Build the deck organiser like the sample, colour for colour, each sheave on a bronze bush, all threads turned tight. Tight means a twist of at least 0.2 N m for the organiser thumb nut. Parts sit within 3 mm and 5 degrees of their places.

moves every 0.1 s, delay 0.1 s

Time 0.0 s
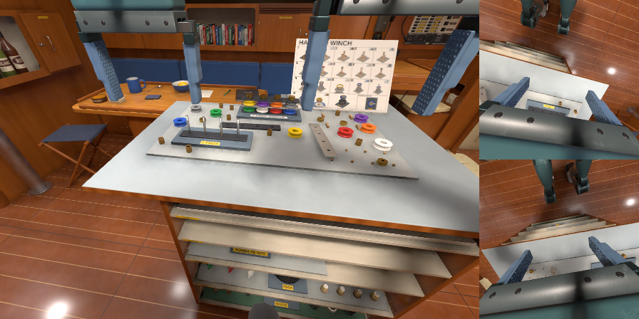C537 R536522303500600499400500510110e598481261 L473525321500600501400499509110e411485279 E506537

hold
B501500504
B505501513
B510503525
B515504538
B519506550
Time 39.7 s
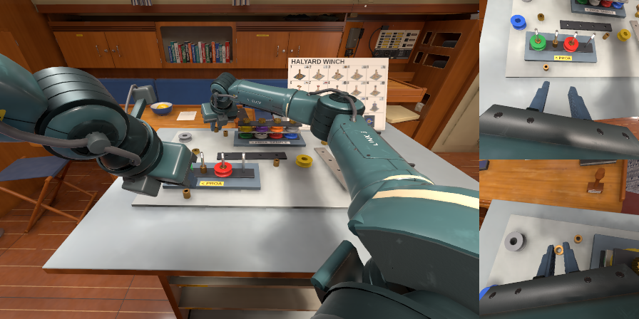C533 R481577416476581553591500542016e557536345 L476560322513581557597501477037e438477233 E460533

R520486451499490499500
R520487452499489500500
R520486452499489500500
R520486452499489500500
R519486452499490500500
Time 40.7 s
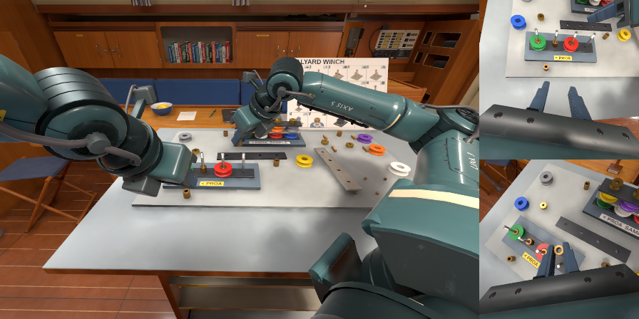C533 R502563366458581541570500571016e595539327 L476560322513581557597501477037e438477233 E460533

R505501486
hold
hold
hold
R500503500500499500500
R500506500
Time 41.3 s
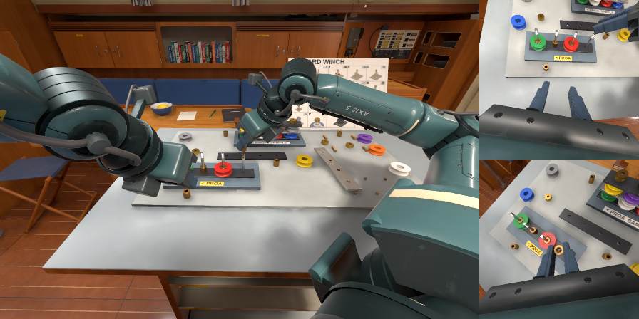C533 R503564363457581540568500573016e597540325 L476560322512581557597501477037e438477233 E460533

R500508500
R500510500
R500519501
R500529501
R500533500
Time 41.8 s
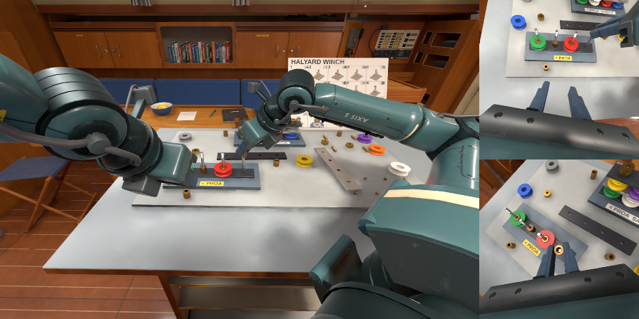C533 R503570363457581539568500574016e598541324 L476560322512581557597501477037e438477233 E460533

R500531500
R500521500
R500509500
hold
hold
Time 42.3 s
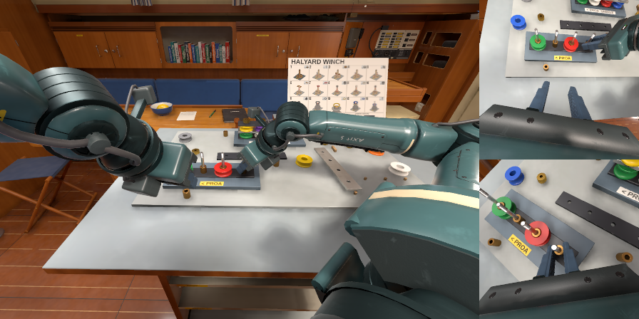C533 R503582363457581539568500574016e600542322 L476560322512581557597501477037e438477233 E460533

R500500500499500500516
R500497500
R500482500
R502467500500499499540
R511457501500498497538
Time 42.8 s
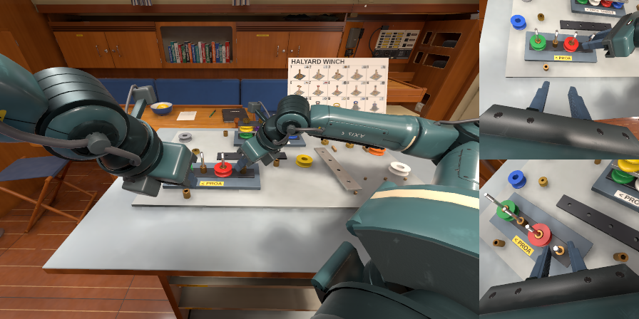C533 R504577363457581539568501574036e600542322 L476560322512581557597501477037e438477233 E460533

R522456501500495495500
R536464502500492493500
R547476503500490491500
R553488503500489489500e515509481 Le500500501
R555497503499488488500
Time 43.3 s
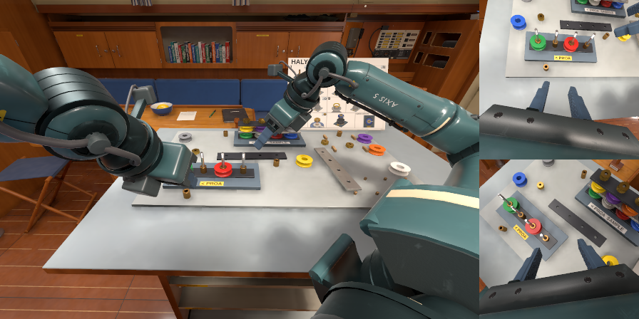C533 R524559364464587533555491583070e605543316 L476560322513581557597501477037e438477233 E460533

R556503504499487489500
R556507504499487489500
R556510503498487489500
R555512503498487490500e509508482
R555514504498486490500e508508483
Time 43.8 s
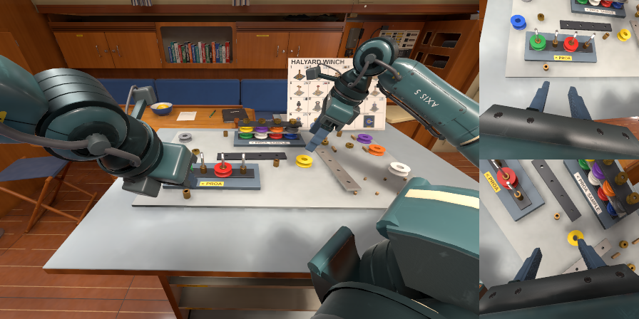C533 R551562366473593524533486593070e611547307 L476560322513581557597501477037e438477233 E460533

R555515504498486490500e506506486
R554515503497487490500e507499485
R555515503497487491500e508490483
R555514503497486491500e507485485
R554514503497486492500e505484489
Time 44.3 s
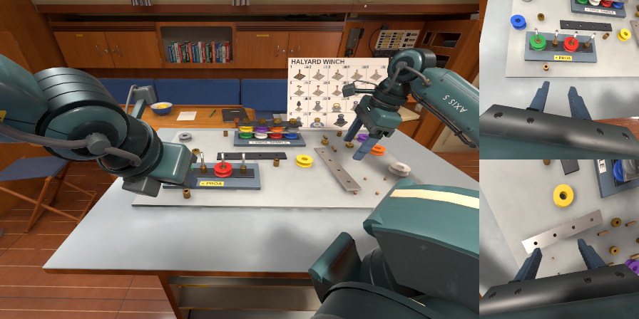C533 R581569368484598513507488599070e615547298 L476560322513581557597501477037e438478233 E460533

R554515504496486492500e504488493
R554515504496486492500
R554514503496486492500
R552514503496486493500
R541515502496489494500
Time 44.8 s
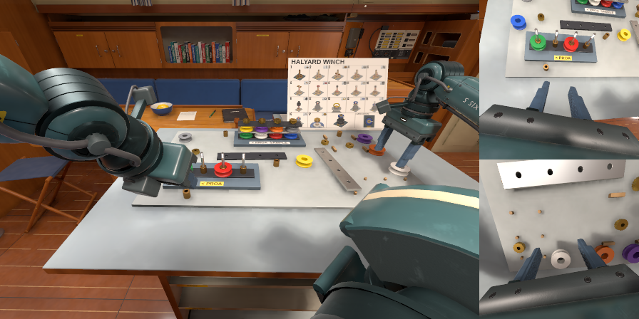C533 R610577370496600503480496598070e617541295 L476560322512581557597501477037e438477233 E460533

R528515502497492496500
R514509502
R504503501500499499500
hold
hold
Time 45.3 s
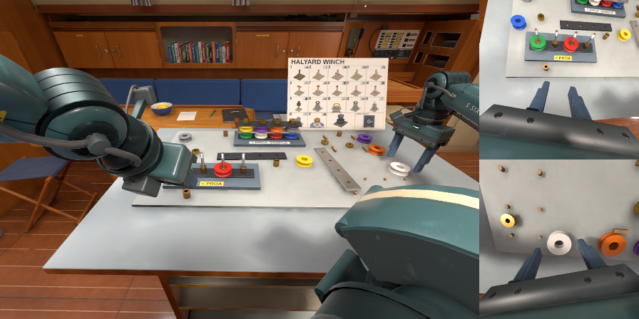C533 R621582371500600500470501595070e616540297 L476560322512581557597501477037e438477233 E460533

R499506500
R499512501
R499515501e501506499
R500513500500500500460
R500509500500500500460
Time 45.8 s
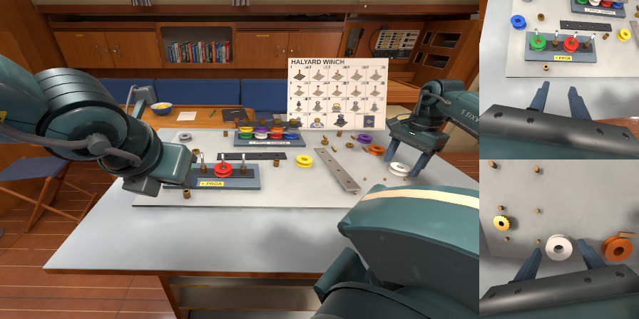C533 R620587371500600500470500595069e616541297 L476560322513581557597501477037e438478233 E460533

R500505500500500500460
R500502500500500500460
R500501500500500500460
R500501500500500500490
R500501500500500500490
R500501500500500500490
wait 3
R498484500
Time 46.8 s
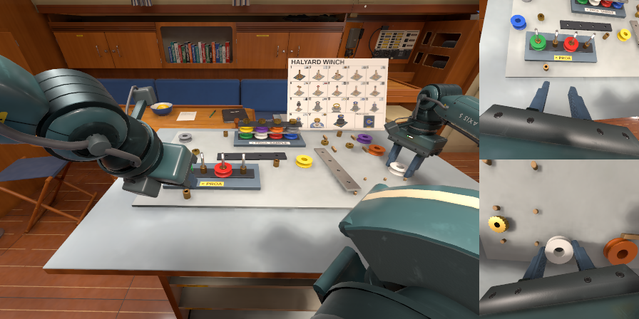C533 R621589371500600500470501595048e616542297 L476560322512581557597501477037e438477233 E460533

R493469500500501500500
R477467499500505500500
R461473498500509499500e499487500
R451482497500510500500e499483500
R447488497500511501500e497485505
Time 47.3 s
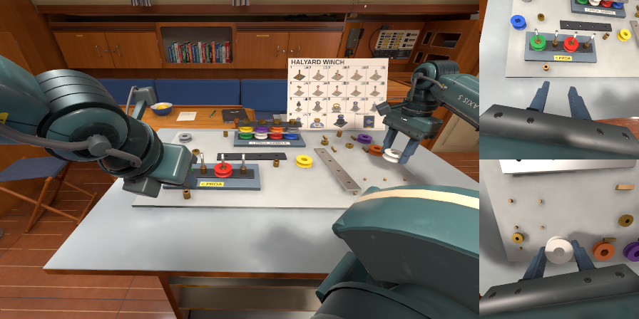C533 R609576370502600500479500598048e616539297 L476560322512581557597501477037e438478233 E460533

R445492498500512501500e495491510
R445493498500511500500e494499514
R446494497500511500500
R445494497500512501500
R445494497499512501500
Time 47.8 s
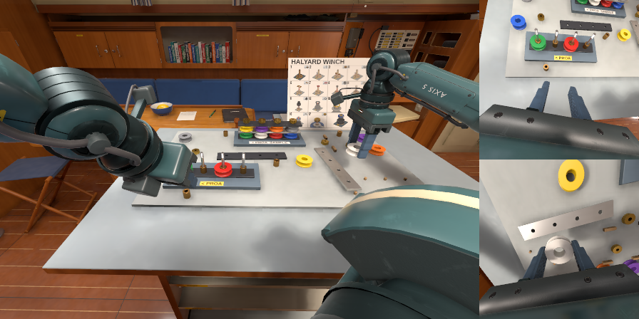C533 R579571369501600500500500600048e613535303 L476560322512581557597501477037e438477233 E460533

R446494498500511501500
R446494498500511500500
R446494498500512500500
R446494497500512501500
R446494497500512501500
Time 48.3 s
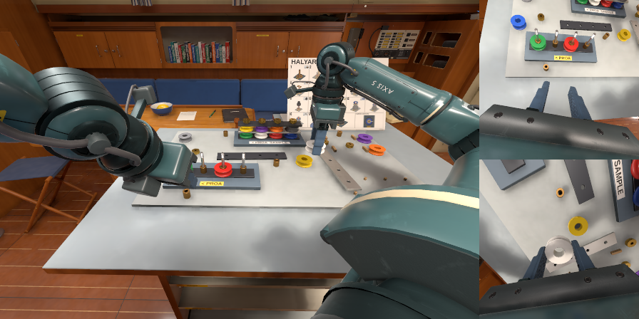C533 R550568367501600500521500598048e603539318 L476560322512581557597501477037e438477233 E460533

R447494497500511500500e465507533 Le500500501
R446494498500511500500e463503531
R446493498500512500500e461497527 Le501499501
R446494497500512501500e461494524 Le500501500
R446494498500511501500e459492521
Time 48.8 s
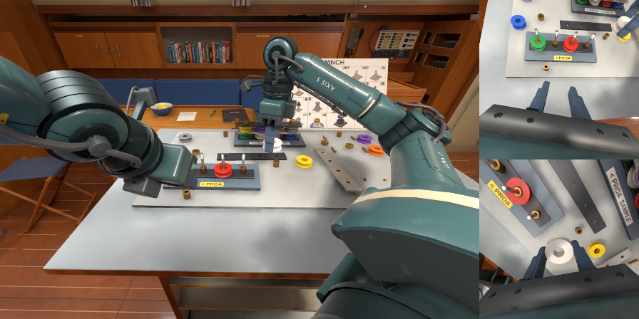C533 R517564365501600499543500590048e579541338 L476560322512581557597501477037e438477233 E460533

R446494498500511500500e458488518
R446494497500511500500e459481514
R446494497500511501500e459475510
R446495497500511501500e460473506
R449499498500511500500e461478503
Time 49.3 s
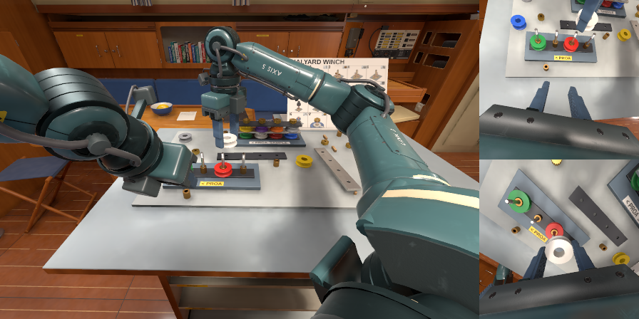C533 R488561363501600499561500579048e556530345 L476560322512581557597501477037e438477233 E460533

R462508498501508500500
R476515499500505501500
R490512500500502501500
R497505500
hold
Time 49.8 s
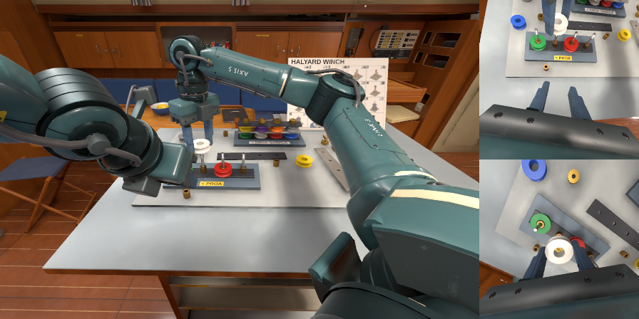C533 R476566362501600499568500574048e547528345 L476560322512581557597501477037e438477233 E460533

hold
hold
hold
R501511500
R501522500
R500530501
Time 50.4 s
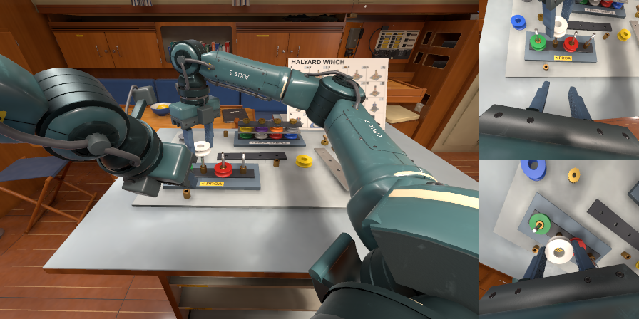C533 R476569362501600499568500574048e547529346 L476560322512581557597501477037e438477233 E460533

R499530501
R500523500
R500514500
R500512500
R500514500
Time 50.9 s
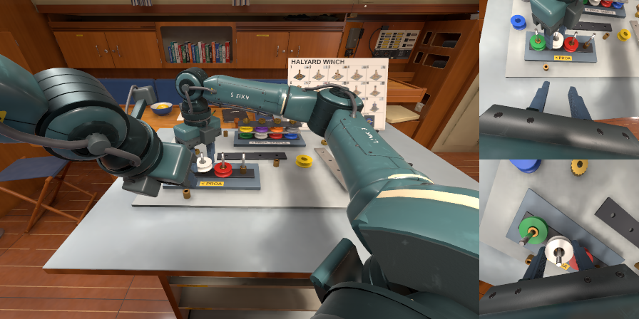C533 R476582363500600499567500574048e549535346 L476560322512581557597501477037e438477233 E460533

R500510500
R500505500
hold
hold
R500500500500500500514
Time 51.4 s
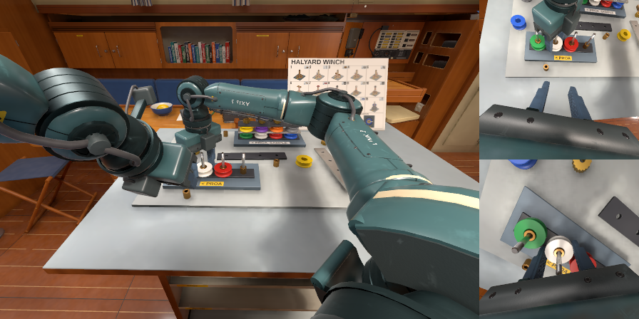C533 R476584363501600500567500574048e549536346 L476560322512581557597501477037e438477233 E460533

R500497500
R500485500
R499471500
R495460503
R490457508501499501508
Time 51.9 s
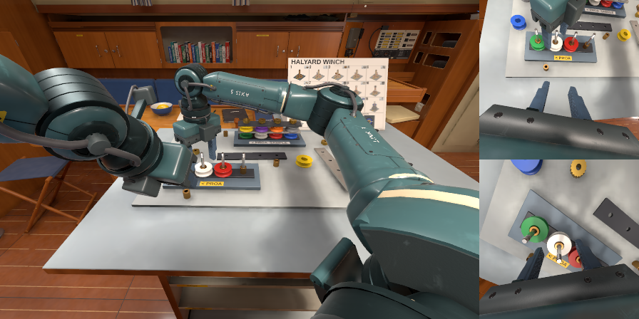C533 R476576363500600500567500574062e549534346 L476560322512581557597501477037e438477233 E460533

R480465515502498502500
R471477522502497503500
R464493527503496503500
R462506528503495504500
R462516528503495504500
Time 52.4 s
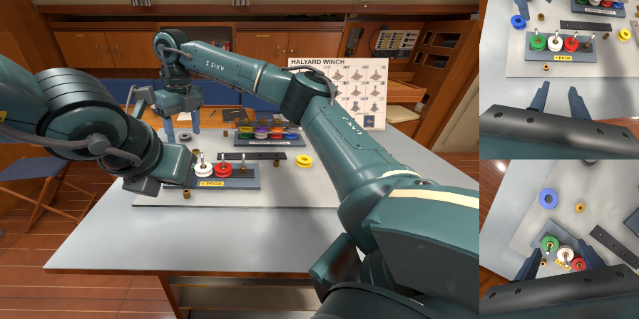C533 R460564374495600503563501578070e530528344 L476560322512581557597501477037e438477233 E460533

R464522528504496504500
R468528525504497503500
R474532520503497502500
R483531513502498502500
R491526507
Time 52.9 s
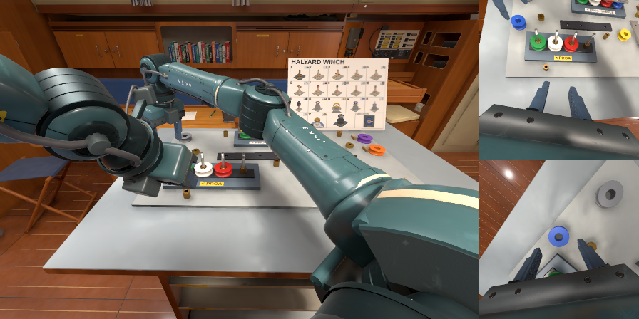C533 R445578385490599507558500582070e512533339 L476560322512581557597501477037e438477233 E460533

R497516504
hold
R500501500
hold
R500501500
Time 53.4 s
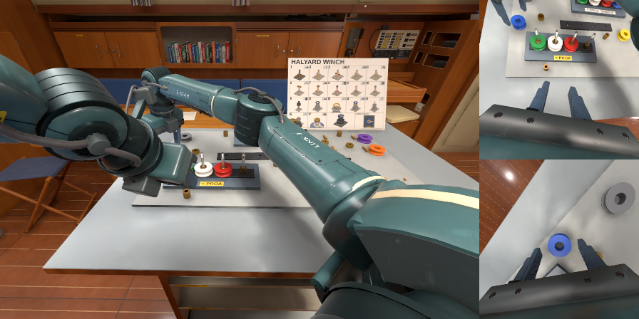C533 R444582386489599507558500582070e511535339 L476560322512581557597501477037e438477233 E460533

R500506500
R500512499
R500515499
R500514499500500500460
R500510500500500500460
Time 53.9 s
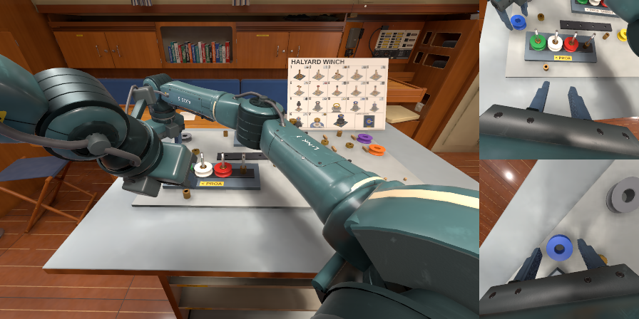C533 R444587386489599508558500582069e512537340 L476560322512581557597501477037e438477233 E460533

R500505500500500500460
R500502500500500500460
R500501500500500500490
R500501500500500500490
R500501500500500500490
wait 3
R504487498
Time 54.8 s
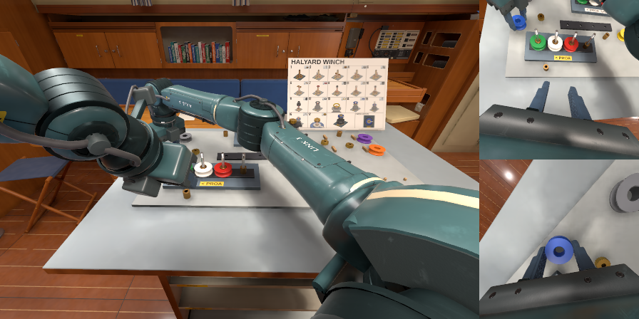C533 R444589386489599508558500582049e512539340 L476560322512581557597501477037e438477233 E460533

R510473496
R522467491500501500500
R533472486500502500500
R541477484500503500500e554488510
R544480483499503500500
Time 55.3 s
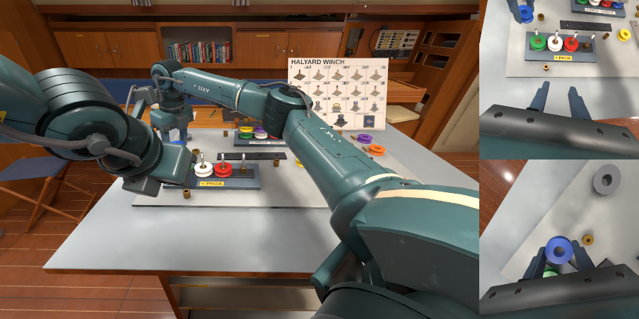C533 R455576382489599509559499580049e525534344 L476560322513581557597501477037e438477233 E460533

R544483482499503500500
R544483482499503500500
R544483482499503500500
R544483482
R544483482500502499500
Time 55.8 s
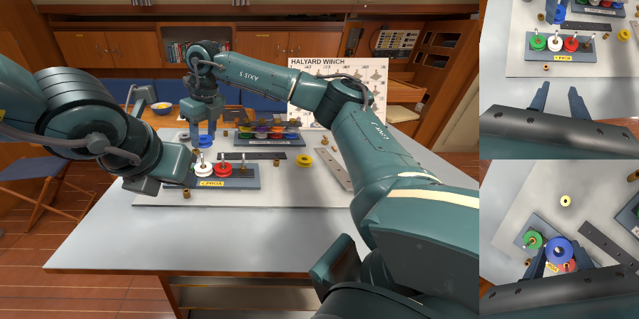C533 R479566372489599509564500577049e552530345 L476560322513581557597501477037e438477233 E460533

R544484482499503499500
R545489482499503500500
R543496483499503500500
R531506488
R517514493
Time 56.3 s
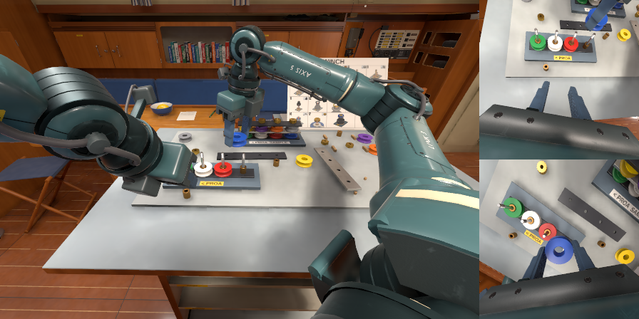C533 R503562363490599509568501574049e576533339 L476560322513581557597501477037e437478233 E460533

R506512497
hold
R500501500
hold
hold
hold
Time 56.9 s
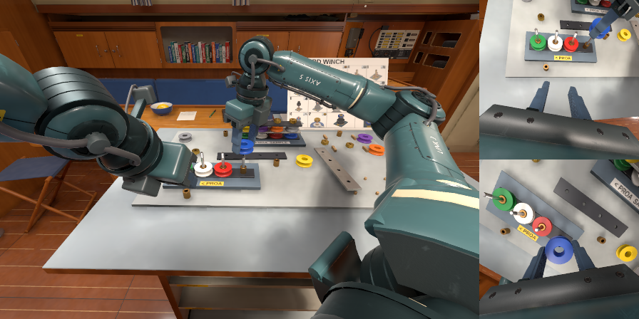C533 R504565362490599508568501574049e579534338 L476560322512581557597501477037e438477233 E460533

R500511501
R499522501
R500530501
R500530500
R500523500
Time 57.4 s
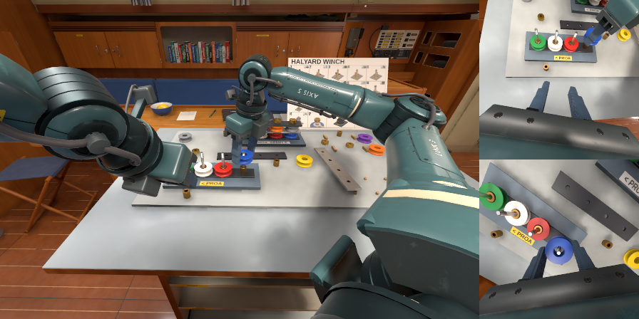C533 R504575363490599508568500574049e580537337 L476560322512581557597501477037e438477233 E460533

R500514500
R500512500e501499499
R500513500
R500510500
R500506500
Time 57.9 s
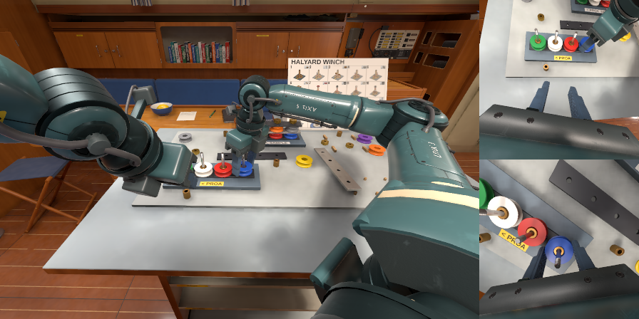C533 R504583362490599508568501574049e581538337 L476560322512581557597501477037e438477233 E460533

hold
hold
R500500500500500500513
R500497500
R500483500
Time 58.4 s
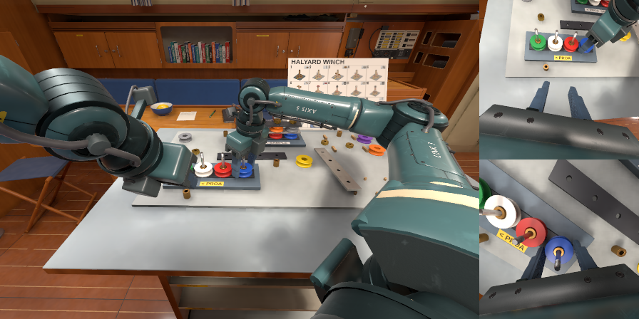C533 R504584362490599509568500574057e581539337 L476560322512581557597501477037e438477233 E460533

R501468500500501500496
R506458501500502500500
R514455502499504499500
R527461504497508499500
R538472506496512499500
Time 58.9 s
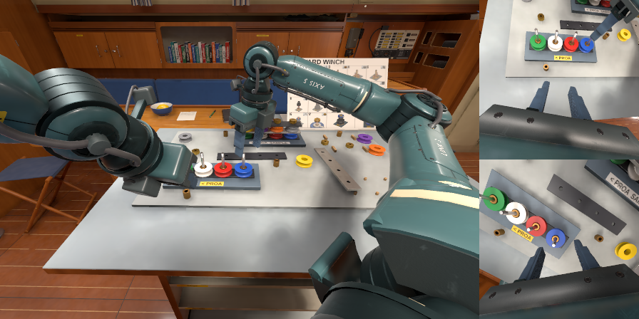C533 R510563364491599508572501569057e582535336 L476560322513581557597501477037e438477233 E460533

R547487508496515499500
R550500508496516499500
R551509508496516498500
R550515508496515498500
R549519509497515498500
